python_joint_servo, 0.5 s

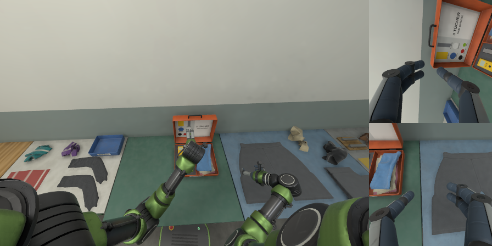R joints 49 -8 111 51 -108 33, 433 -404 237, 65 -3 -76, 8 -99 11, 65, tips 0 -42 145, 12 40 147, -12 40 147. L joints -41 6 120 -23 -102 37, 553 -10 420, 95 8 -31, -31 -3 -95, 24, tips 0 21 146, 12 -20 147, -12 -20 147. Torso joints 833. Base. Camera 111 1 1017, 67 3 -74, 4 -100 0
right.servo_j([0.857, -0.147, 1.934, 0.889, -1.887, 0.582])
right.gripper.move(0.065)
right.move_thumb(0.000, -0.042, 0.145)
right.move_index(0.012, 0.040, 0.147)
right.move_middle(-0.012, 0.040, 0.147)
left.servo_j([-0.717, 0.101, 2.103, -0.395, -1.775, 0.639])
left.gripper.move(0.024)
left.move_thumb(0.000, 0.021, 0.146)
left.move_index(0.012, -0.020, 0.147)
left.move_middle(-0.012, -0.020, 0.147)
torso.move(0.833)
base.move(0.000, 0.000, 0.000)

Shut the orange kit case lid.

right.servo_j([0.859, -0.148, 1.936, 0.890, -1.888, 0.582])
left.servo_j([-0.608, 0.381, 1.794, -0.261, -1.836, 0.579])
left.move_thumb(0.000, 0.021, 0.145)
